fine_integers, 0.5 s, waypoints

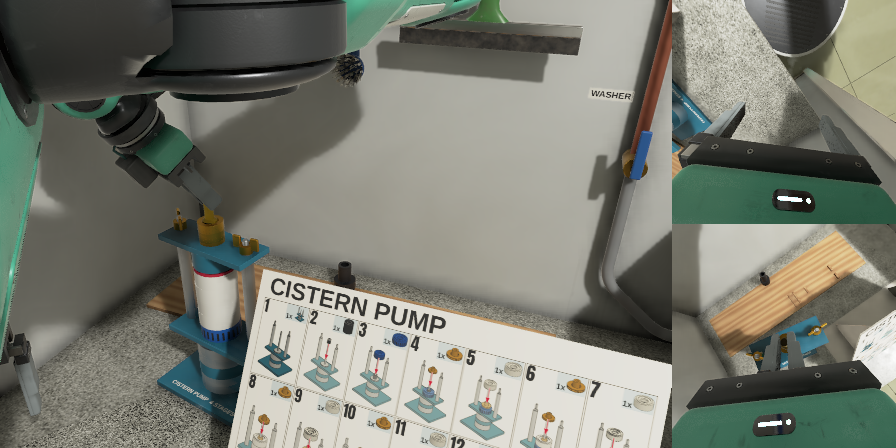R 464 -282 1102, 20 -54 -82, -94 -35 0, 10. L 347 3 942, 0 0 -100, 0 100 0, 110. Base. Camera -203 -198 1402, 83 -32 -46, -36 -93 0
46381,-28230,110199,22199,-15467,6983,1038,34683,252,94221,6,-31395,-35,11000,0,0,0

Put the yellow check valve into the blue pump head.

46406,-28263,108178,22212,-15476,6974,0,34685,270,94213,4,-31400,-19,11000,5,6,0
